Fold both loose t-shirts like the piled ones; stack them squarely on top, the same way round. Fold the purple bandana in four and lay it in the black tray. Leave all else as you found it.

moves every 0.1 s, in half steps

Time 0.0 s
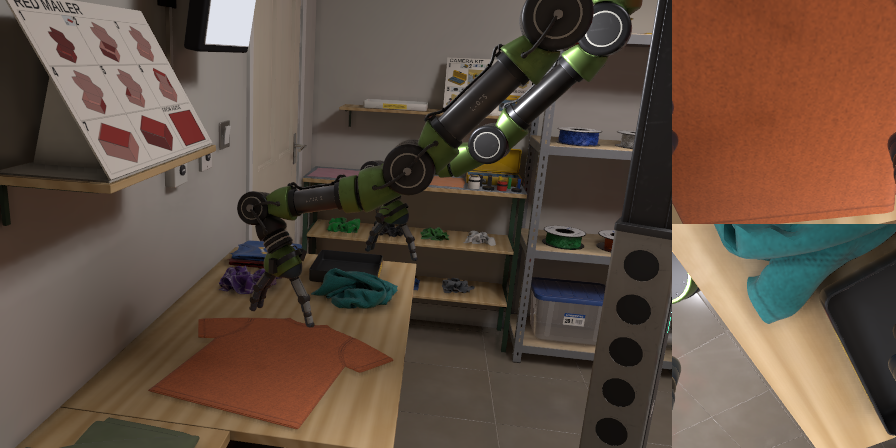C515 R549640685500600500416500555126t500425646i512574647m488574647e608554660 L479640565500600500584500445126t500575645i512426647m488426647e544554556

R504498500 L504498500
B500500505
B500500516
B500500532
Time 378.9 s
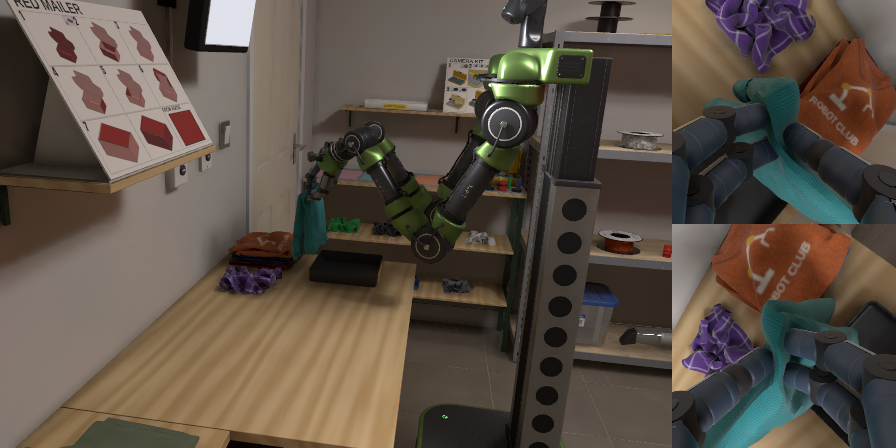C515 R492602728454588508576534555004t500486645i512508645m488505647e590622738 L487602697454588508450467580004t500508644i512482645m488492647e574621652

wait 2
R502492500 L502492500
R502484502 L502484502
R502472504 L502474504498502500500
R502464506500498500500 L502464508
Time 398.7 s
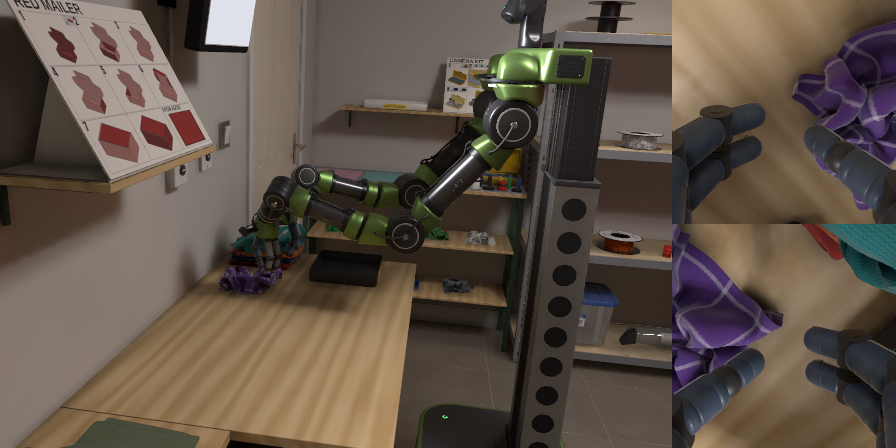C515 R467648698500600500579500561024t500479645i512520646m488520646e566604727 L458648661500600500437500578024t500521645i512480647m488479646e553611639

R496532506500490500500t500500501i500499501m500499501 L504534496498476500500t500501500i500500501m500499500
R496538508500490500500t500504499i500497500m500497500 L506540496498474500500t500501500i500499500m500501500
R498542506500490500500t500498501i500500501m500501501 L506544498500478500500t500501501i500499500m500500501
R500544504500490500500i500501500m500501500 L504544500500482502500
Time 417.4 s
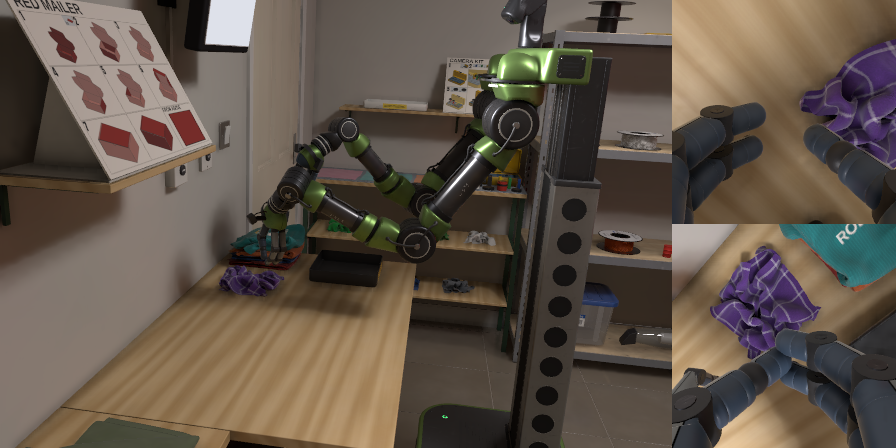C515 R476601694461592506568524569000t500496644i512504646m488504647e573609724 L461639652488599499442493581024t500521645i512480646m488480647e560615635

L495568526494500484500
L497568524494500482500
L497568522494500482500
L497562520494500484500
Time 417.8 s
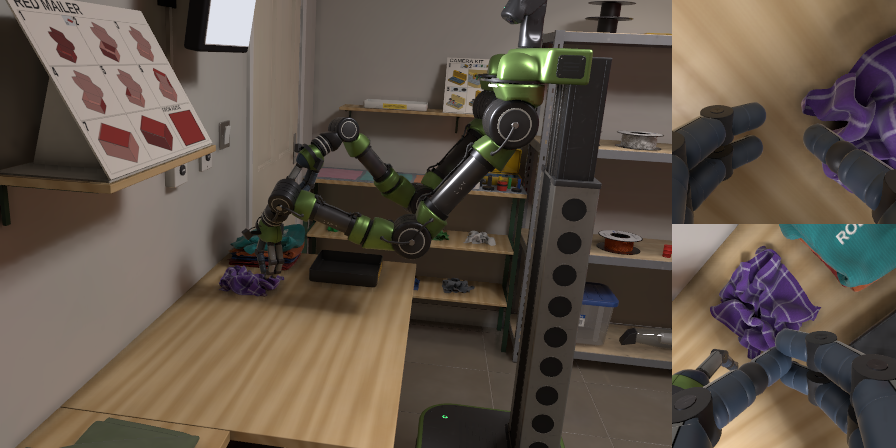C515 R476601694461592506568524569000t500496644i512504646m488504647e573609723 L460650655498600496441502581024t500521645i512480646m488480647e557613637

L498554518494500486500
L500542514496500490500
L502528510496500494500
L502514504498500496500
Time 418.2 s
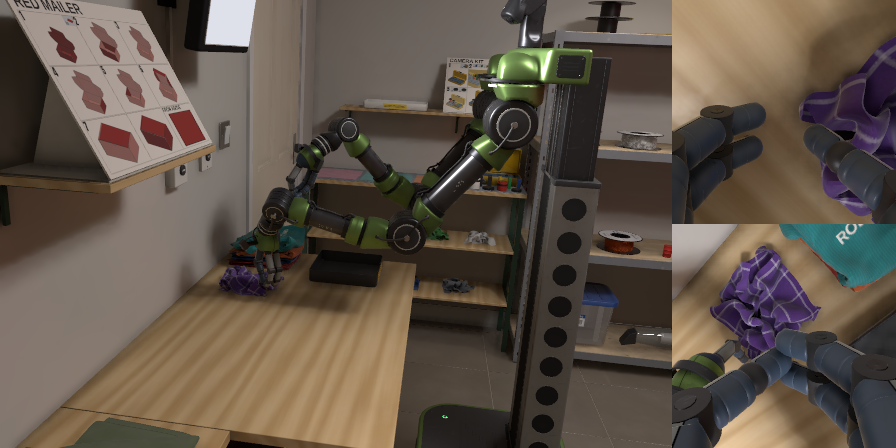C515 R476601694461592506568524569000t500496644i512504646m488504647e573609723 L460657657504600494442507581024t500521645i512480646m488480647e554611638

hold
hold
hold
hold
L502508502
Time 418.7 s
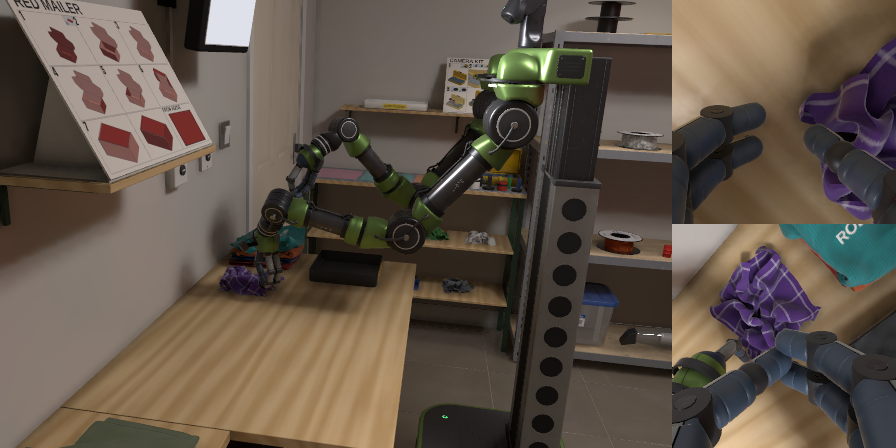C515 R476601694461592506568524569000t500496644i512504646m488504647e573609723 L460657657504600494442508581024t500521645i512480646m488480647e554611638

L500520502
L500528504
L500532502500498502500
L500532502
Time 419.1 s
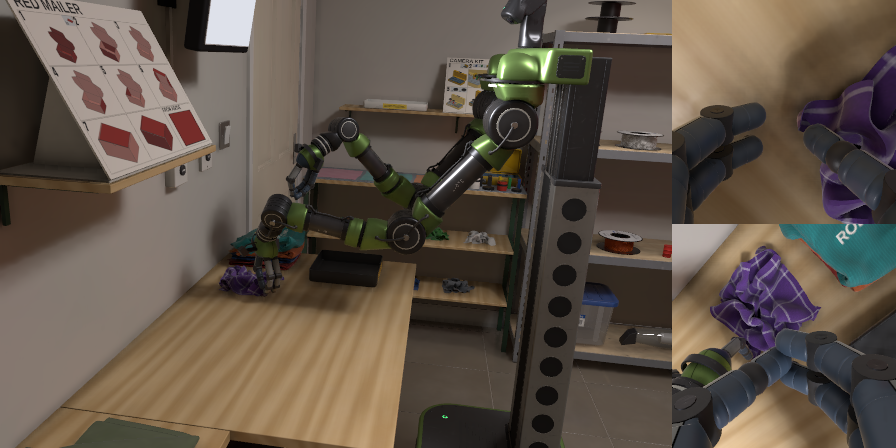C515 R476601694461592506568524569000t500496644i512504646m488504647e573609723 L460662657504600494441508581024t500521645i512480646m488480647e554611639

L500530502
L500522502
hold
hold
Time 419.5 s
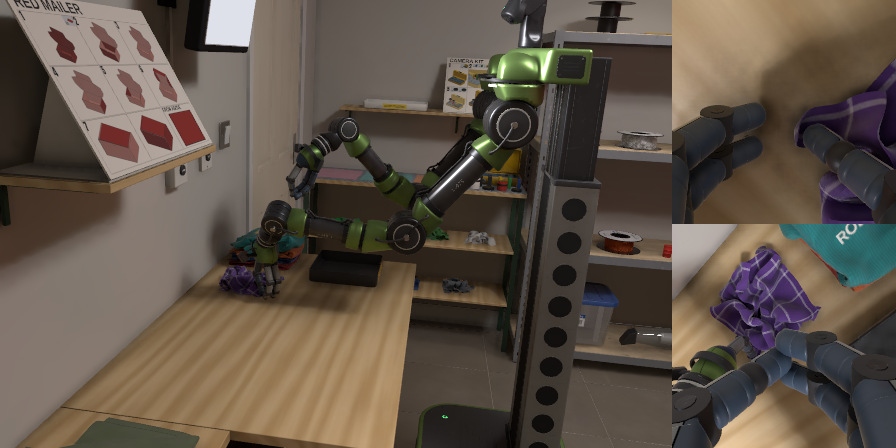C515 R476601694461592506568524569000t500496644i512504646m488504647e573609723 L459665657504600494441507580024t500521645i512480646m488480647e554611639

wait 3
L502500500
L502502500
L502504500
hold
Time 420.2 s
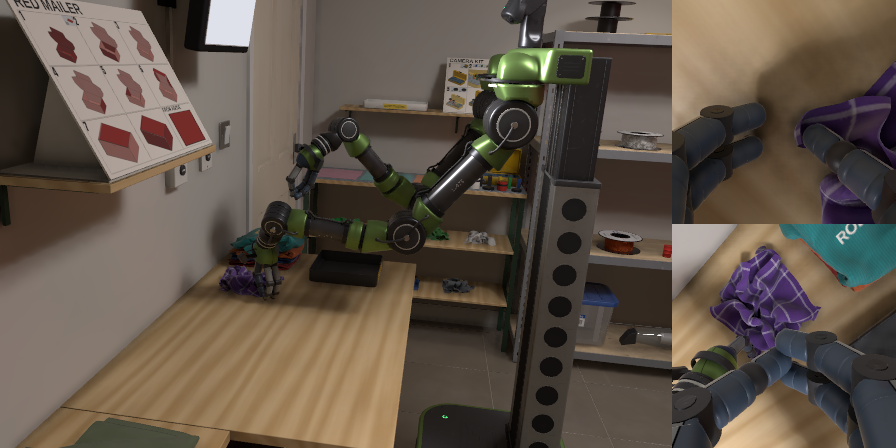C515 R476601694461592506568524569000t500496644i512504646m488504647e573609723 L459666657504600494441507580024t500521645i512480646m488480647e554611639

hold
Lt500501500
hold
hold
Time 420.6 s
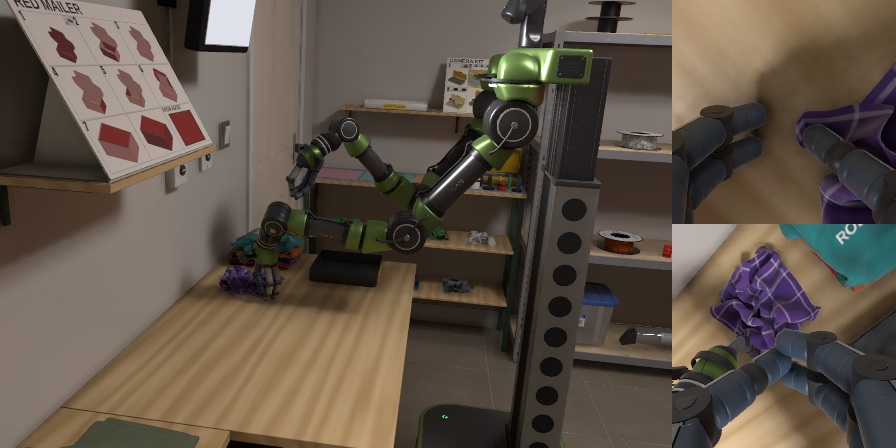C515 R476601694461592506568524569000t500496644i512504646m488504647e573609723 L459666657504600494441507580023t500521645i512480646m488480647e554611639

Lt500501501
L504500500
L506500496
L510502492
L514502486
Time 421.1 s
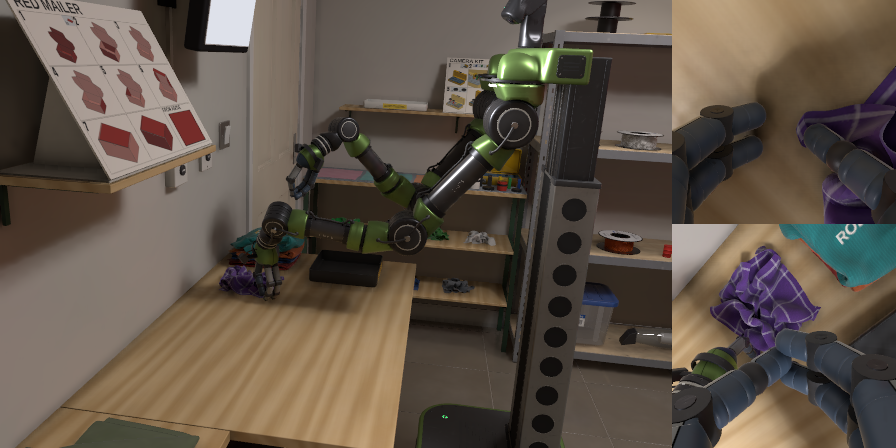C515 R476601695461592506568525569000t500496644i512504646m488504647e573609724 L460666657503600494441507580024t500521646i512480646m488480647e555612638

L519502480
Ri500499500 L521500477500500498500
L523500475
L525500473
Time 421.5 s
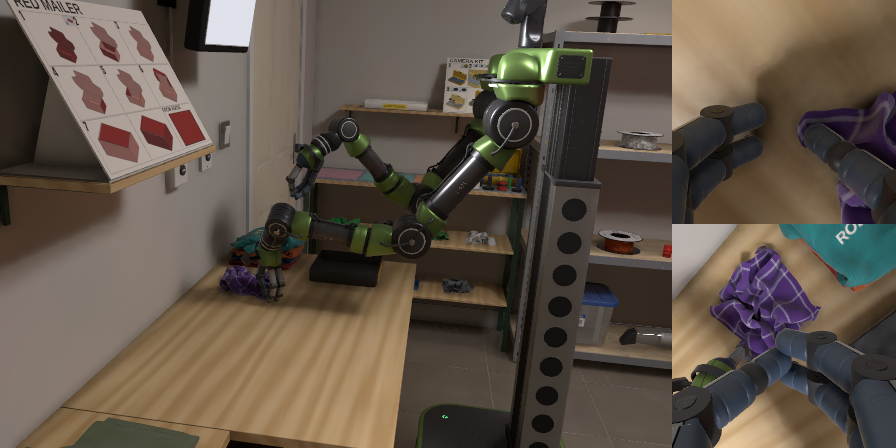C515 R476601694461592506568524569000t500496644i512504646m488504647e573609724 L463666653504600494441507580024t500521646i512480646m488480647e557614637

L525500473
L525500473
L525500471
L525500471
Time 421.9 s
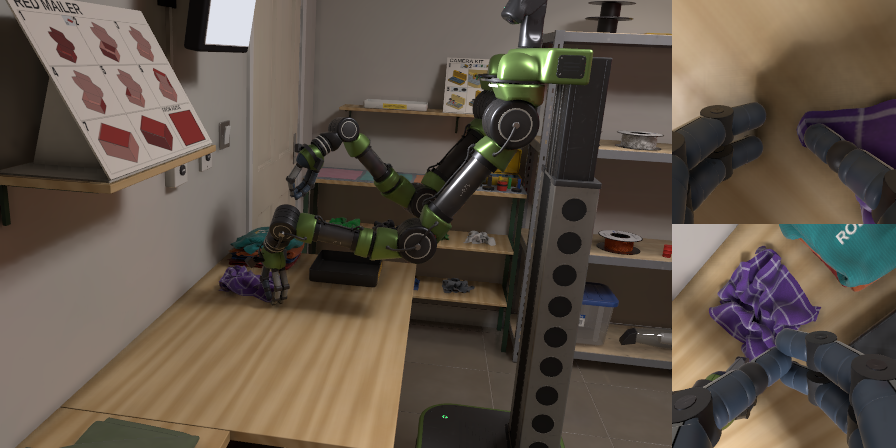C515 R476601694461592506568524569000t500496644i512504646m488504647e573609724 L466666649504600495441507580024t500521646i512480646m488480647e560616635

L525498471
L525500473
L525500473
Ri500498499 L525500473t500499499
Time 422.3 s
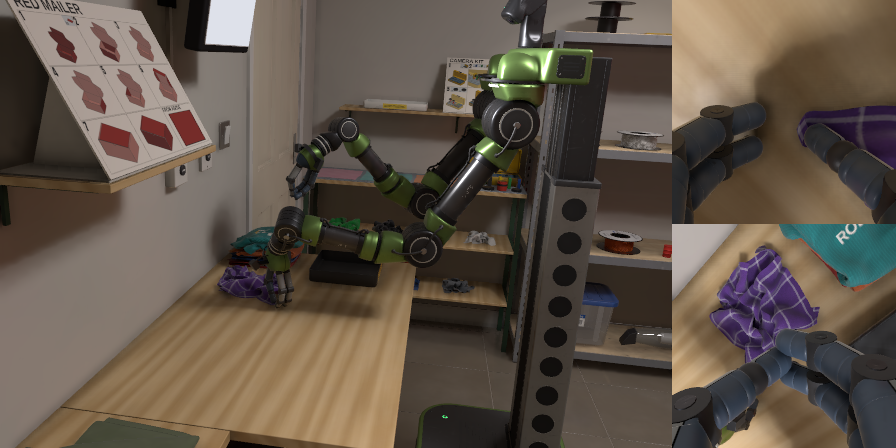C515 R476601694461592506568524569000t500496644i512504646m488504647e573609724 L469666644504600494441507580024t500522646i512480646m488480647e564618633

L525500473
L521498475
L519498478
L514498484
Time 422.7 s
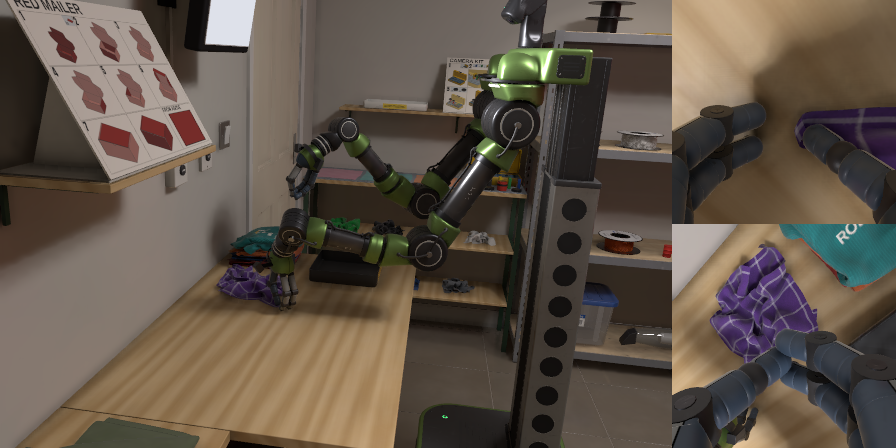C515 R476601694461592506568524569000t500496644i512504646m488504647e573609724 L473666640504600494441507580024t500521645i512480646m488480647e566620632

L510500490
Lt500500501
hold
hold
hold
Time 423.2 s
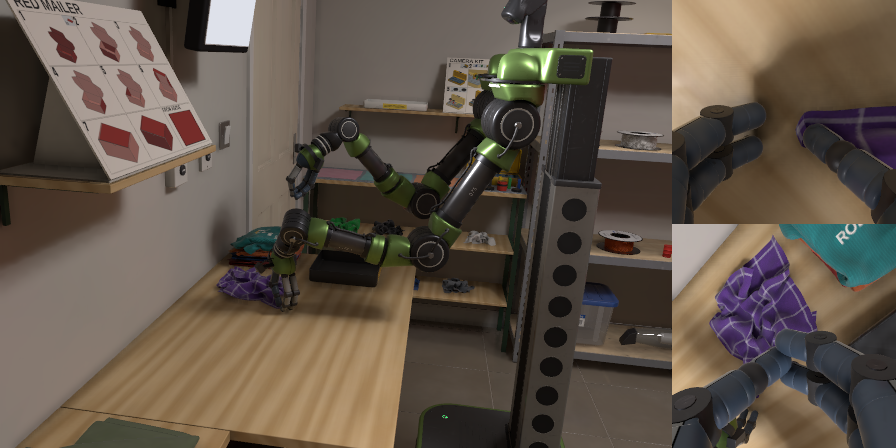C515 R476601694461592506568524569000t500496644i512504646m488504647e573609724 L473666639504600494441507580024t500521645i512480646m488480647e567620632

Lt500501500
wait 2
L504496500500502498500t500503500i500497500m500498500
L502490502t500504500
L502480502500502500500m500498500
Rm500498499 L500472504502504502500
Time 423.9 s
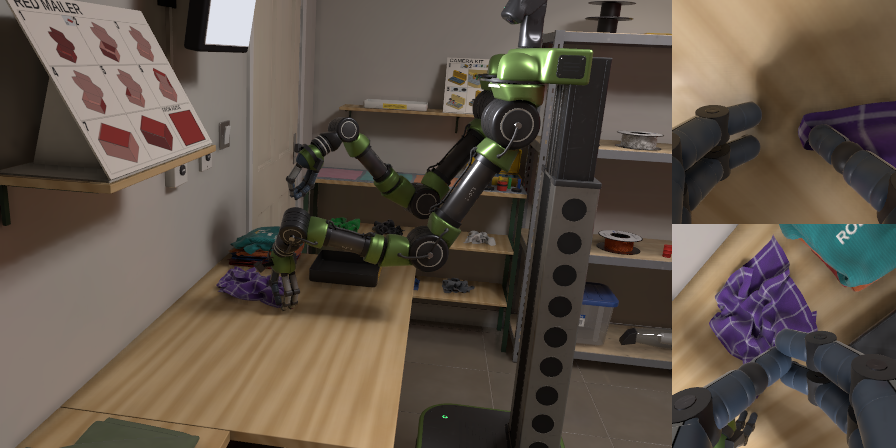C515 R475601694461592506568524570000t500496644i512504646m488504647e573609724 L473664639505600494442507581030t500525645i512478646m488478647e567620631

L498464508502506502500t500499500
L496462514504508502500t500499500
L491464522504510502500
L487470530506512502500
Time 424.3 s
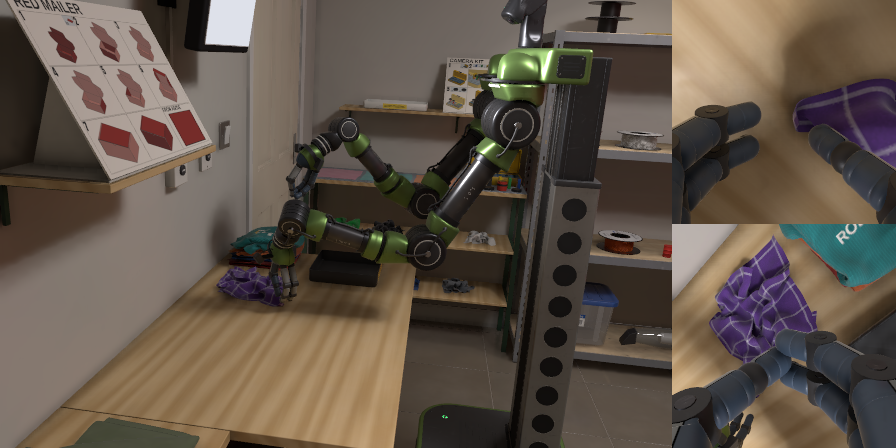C515 R476601694460592506568524569000t500496644i512504646m488503646e573609723 L472659642503600496445505584029t500524645i512478646m488478647e565619632

L485478534506514504500
L483484538504514504500
L485488536504514502500
L487492534504510502500
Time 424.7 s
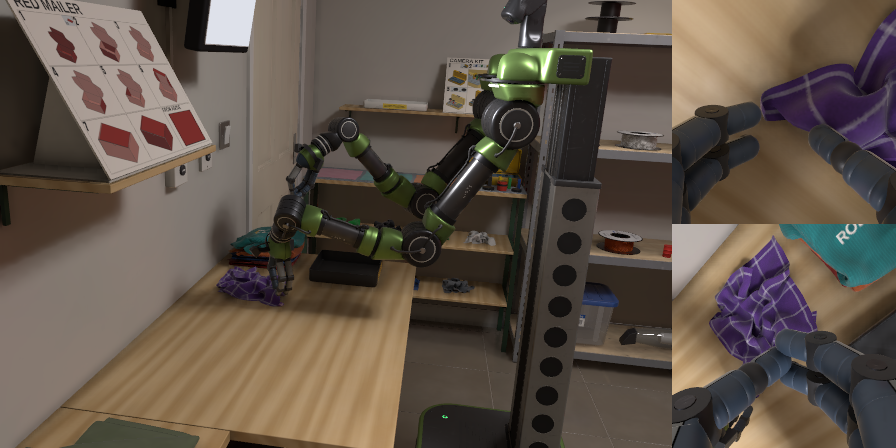C515 R476601694461592506568524569000t500496644i512504646m488503646e573609724 L469657647502600499452502588029t500524645i512478646m488478647e562617633

L489494528504508502500
L491496522502506502500
hold
hold
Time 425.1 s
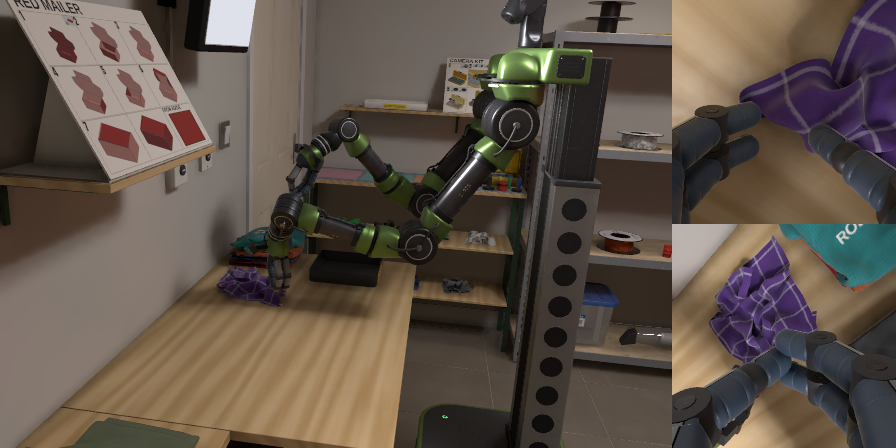C515 R476601694461592506568524569000t500496644i512504646m488503646e573609724 L468656650501600500455501589029t500524645i512478646m488478647e561616634

hold
hold
L502508502500504500500
L502520502500506502500
L500530502500510502500
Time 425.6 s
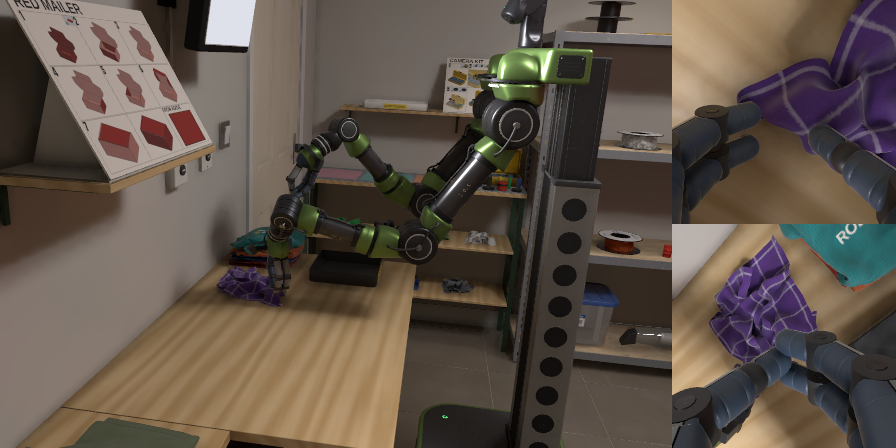C515 R476601694461592506568524569000t500496644i512504646m488503646e573609724 L468658650501600500456501590029t500524645i512478646m488478647e561616634

Rt500501499m500499499 L500536502500510502500
L502536502500510502500
Ri500499500 L502534502500510502500
Rt500501500 L502524500
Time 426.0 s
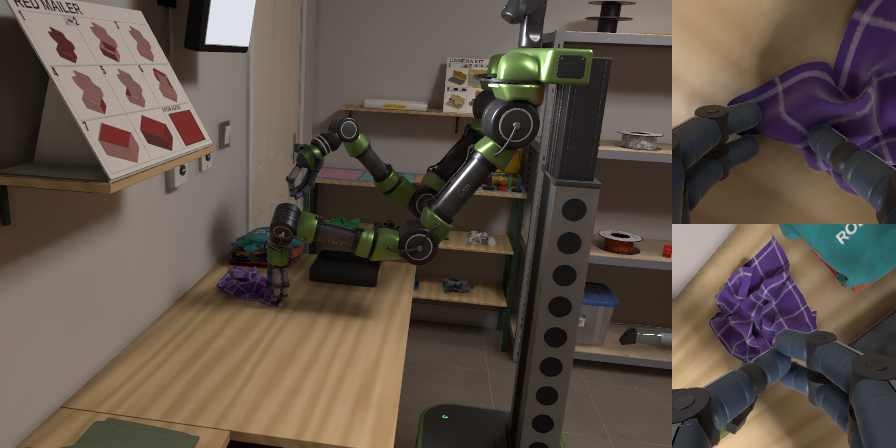C515 R476601694461592506568524569000t500496644i512503646m488504646e573609724 L467663651500600500461500592029t500524645i512478646m488478647e561616634

L502514500
hold
hold
hold
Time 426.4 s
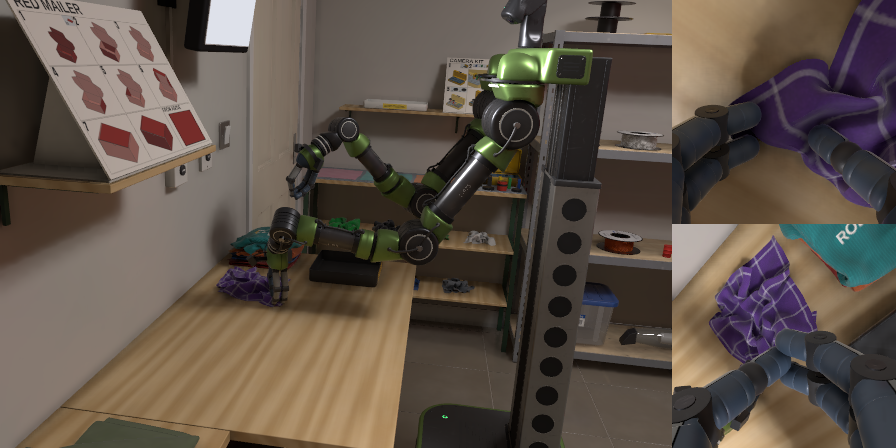C515 R476601694461592506568524569000t500495644i512504646m488504646e573609724 L467665650499600500463500593029t500524645i512478646m488478647e561616634

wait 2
L502502502
L502504502
L502506502
L502506502
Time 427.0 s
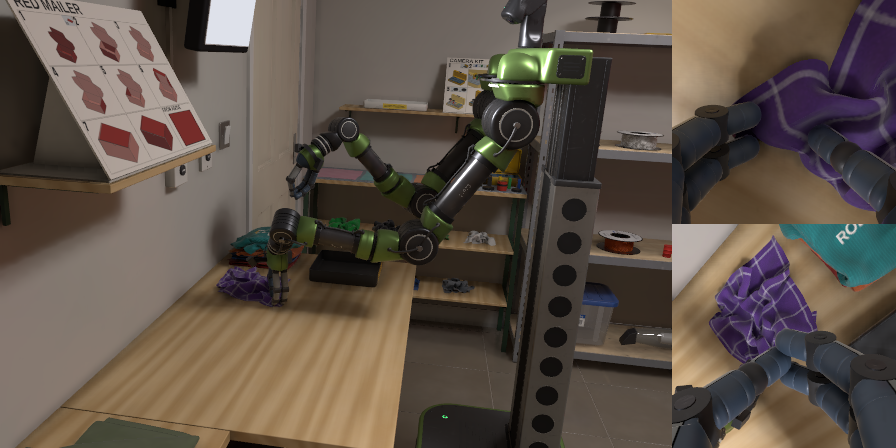C515 R476601694461592506568524569000t500495644i512504646m488504646e573609724 L467666650499600500463500593029t500523645i512478646m488478647e561616634

L502508502
hold
hold
hold
Lt500497500i500504500m500504500
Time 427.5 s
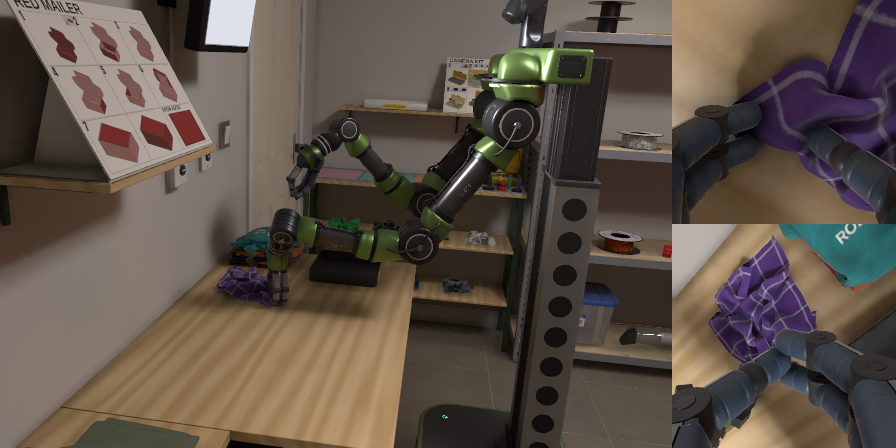C515 R476601694460592506568525569000t500495644i512504646m488504646e573609724 L467666651499600500463500593028t500523645i512478646m488477646e561616634

Ri500498499 Lt500496500m500505500
L504506500i500505500
L504504500t500496500i500504500m500504500
Lt500496500i500504500m500504500
Li500504500
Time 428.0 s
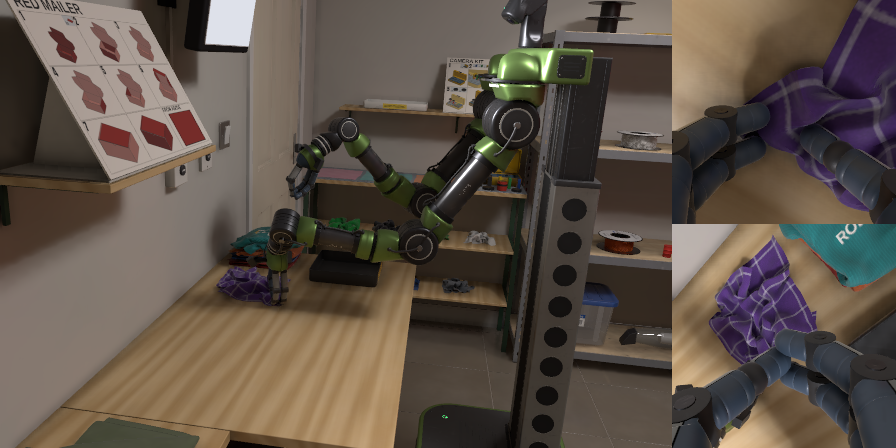C515 R476601694461592506568524569000t500495644i512503646m488504646e573609724 L467666650499600500463500593019t500519645i512483646m488482646e561616634

Rm500498500 Lt500496500i500504500m500504500
Lt500496501i500504501m500504501
L504506502t500496500i500504500
Lt500495500i500505500m500504500
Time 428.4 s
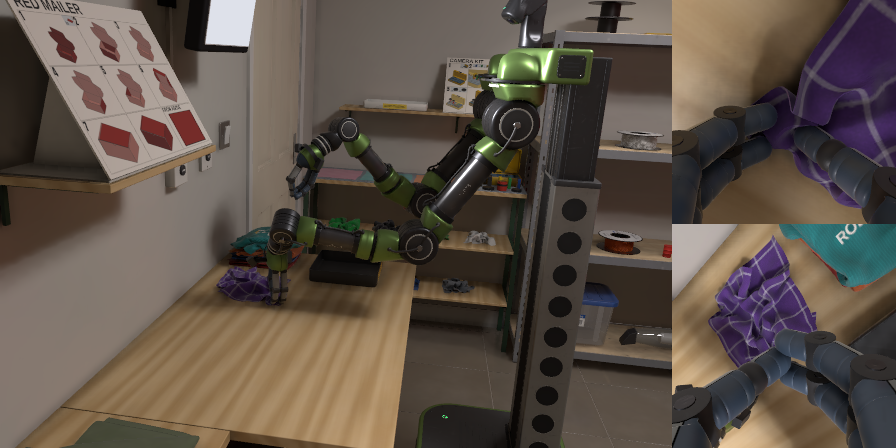C515 R476601694460592506568525569000t500495644i512503646m488503647e573609724 L467666651499600500463500593011t500515646i512488647m488486647e561616634

L504506500t500494500i500505500m500505500
Li500505500m500505500
Lt500495500i500505500m500505500
Lt500494500i500505500m500505500
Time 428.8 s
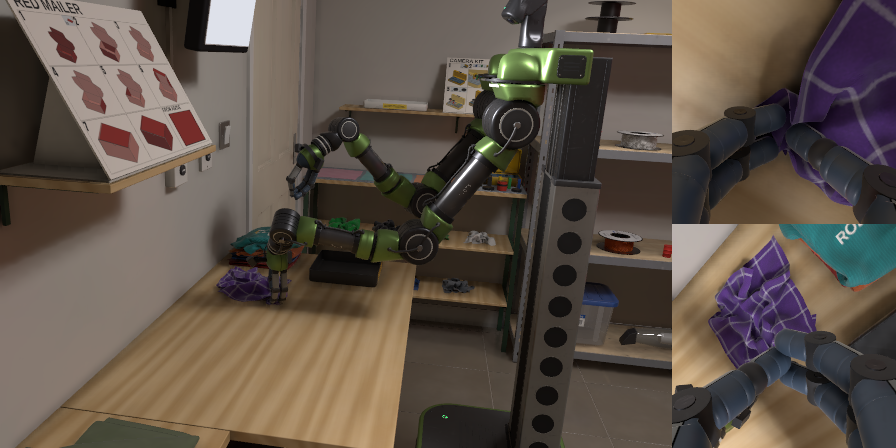C515 R476601695460592506568525569000t500495644i512503646m488503647e573609724 L467666651499600500463500593001t500510646i512493647m488491647e561616634

Lt500494500i500505500m500505500
L504506500500500498500t500498500i500506500m500506500
Lt500499499m500507499
Lt500496499i500503499m500503499
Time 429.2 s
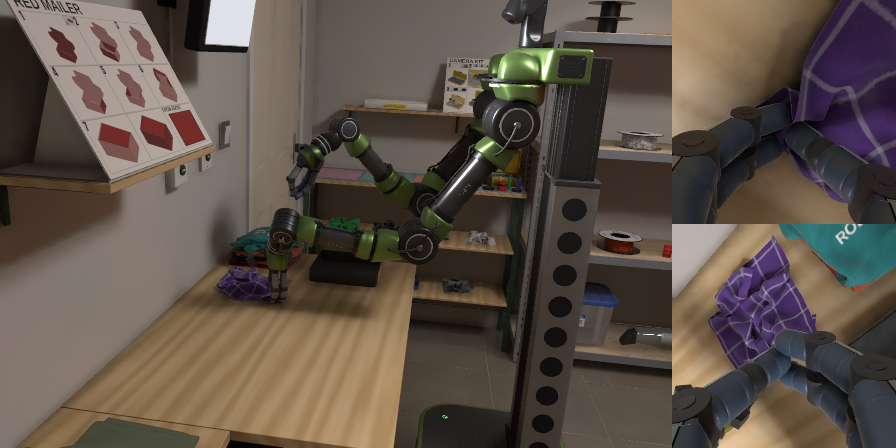C515 R476601694460592506568525569000t500495644i512503646m488503647e573609724 L467666651499600500463500593000t500510647i512495648m488493648e560616633

L504506500t500486494i500509496m500508496
Lt500478489i500514492m500514492
Lt500473485i500520489m500519490
hold
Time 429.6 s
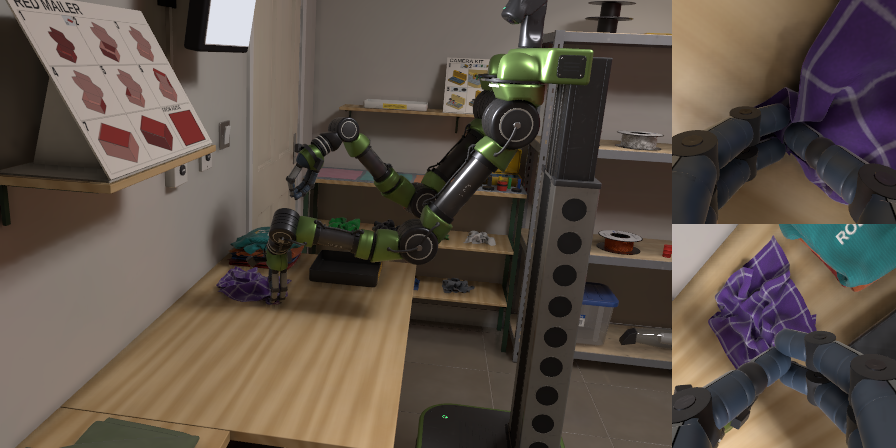C515 R476601695460592506568525569000t500495644i512503646m488503647e573609724 L467666651499600500463500593000t500509647i512495647m488494647e560616634

Li500520490
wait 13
L504500498
L506494498500500500500
L506486496500500502500
L506478494
L506468492500500504500
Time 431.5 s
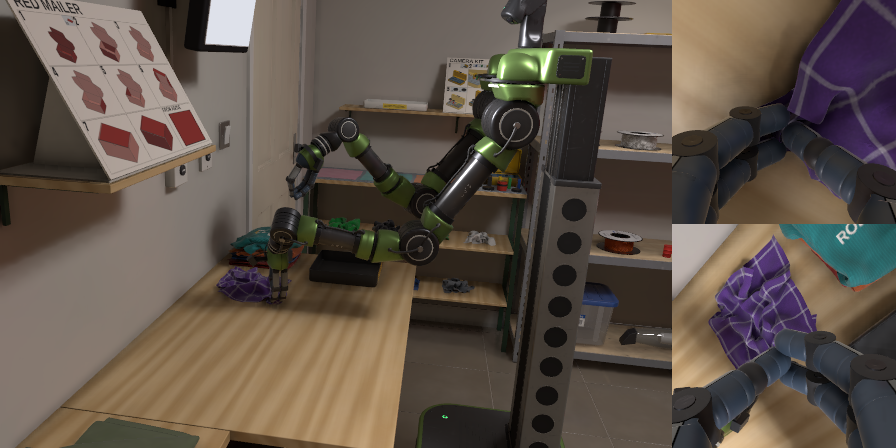C515 R475601694461592506568524570000t500495644i512503646m488503647e573609723 L468665650499600500463499593000t500508646i512495647m488495647e561617633

L506462490t500476486m500517491
L508458490500500504500
L506458490500500504500
L506460490
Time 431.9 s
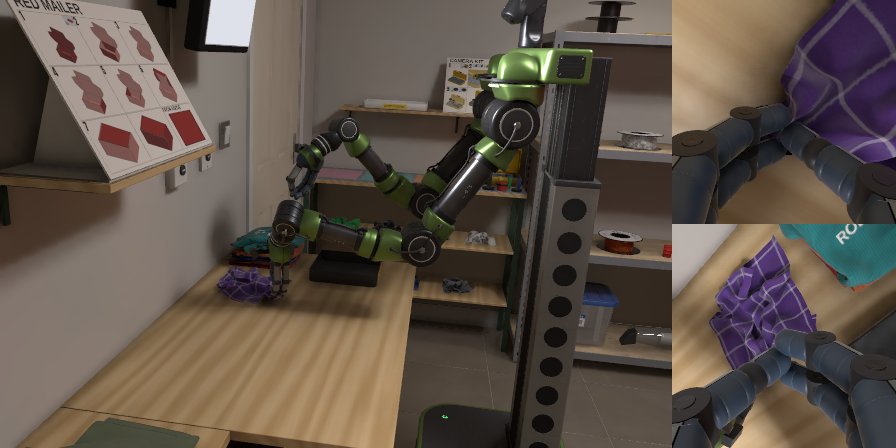C515 R476601694461592506568524569000t500495644i512503646m488503647e573609723 L468659648497600501463498593000t500507646i512495647m488495647e562617633

L506464490500500504500
L506472492
L504478496
L504486498
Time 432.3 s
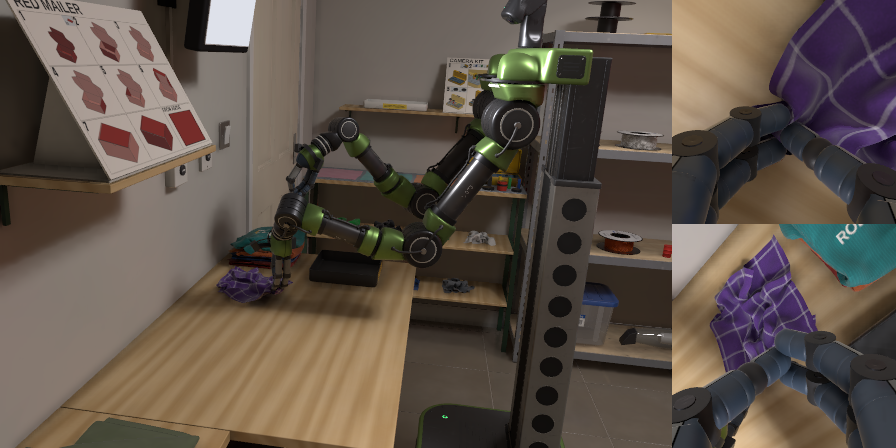C515 R476601694461592506568524569000t500495644i512503646m488503647e573609724 L469654647495600501463498593000t500507646i512495647m488495647e563618632

hold
hold
hold
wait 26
L506492500
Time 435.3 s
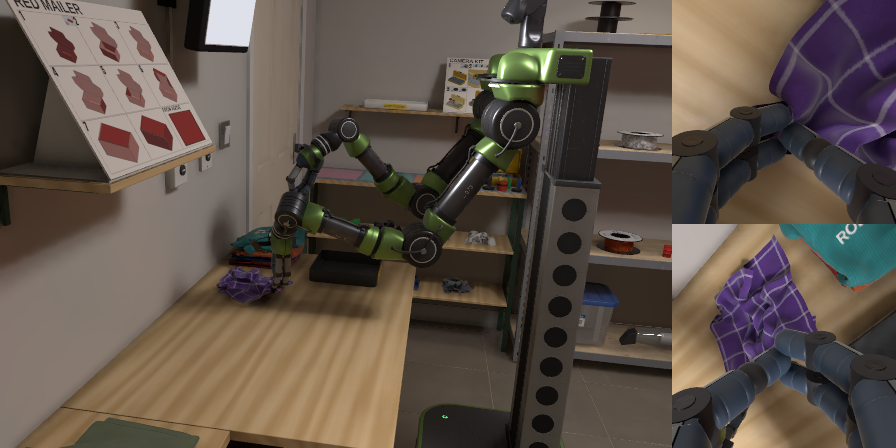C515 R476601694461592506568524569000t500495644i512503646m488503647e573609724 L469653647495600501463498593000t500507646i512495647m488495647e563617632

L510486496500500502500
L516476492
L520468489500500504500
L524460485500500506500
